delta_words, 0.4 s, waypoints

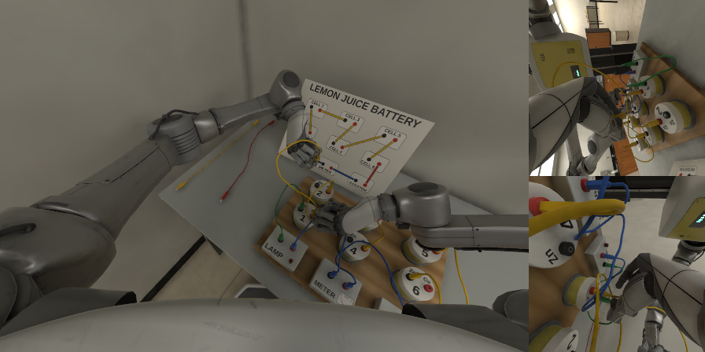R 153 491 235, -57 56 60, -73 0 -69, 11, tips 17 31 122, 18 70 124, 6 47 80, -11 44 71. L 153 425 359, 73 56 -38, 46 0 89, 0, tips 18 -40 121, 19 -62 123, 7 -49 68, -12 -46 60. Base. Camera 616, 0 81 59, 100 0 0

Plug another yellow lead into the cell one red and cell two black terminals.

R right 50 up 40 away 10 tipaway 0 open 1t500499500i500500500m500500500r500500499 L right 30 down 50 near 5 cw 1t501488495i501510496m500501501r500500500 B500500500
